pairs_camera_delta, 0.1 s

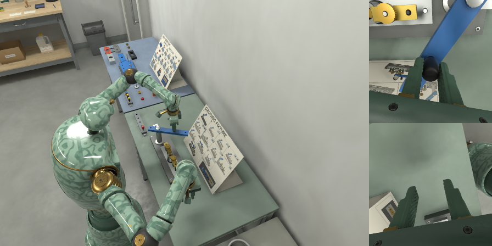R 12 335 1130, 2 70 71, -96 20 -18, 38. L -62 26 1484, 1 70 71, -13 -70 70, 22. Base. Camera 1252, -2 -70 -71

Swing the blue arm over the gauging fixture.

R: position x=-1 y=+0 z=+0 | L: position x=-5 y=+10 z=-11 rotation rx=-0.3 ry=+6.1 rz=+6.0 grip=-22 | base forward=+0 left=+0 turn_left=+0.0
